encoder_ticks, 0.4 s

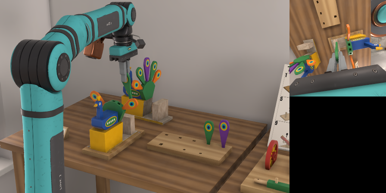R joints -2 0 92 -2 88 -77, 657 13 236, 0 -3 -100, -98 18 0, 7. Base. Camera -848 -605 745, 89 32 -34, 34 -94 -1
2026,2047,3094,2026,3051,1166,7,0,0,2048

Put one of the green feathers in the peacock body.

1883,2045,3083,1917,3119,1305,0,0,0,2048
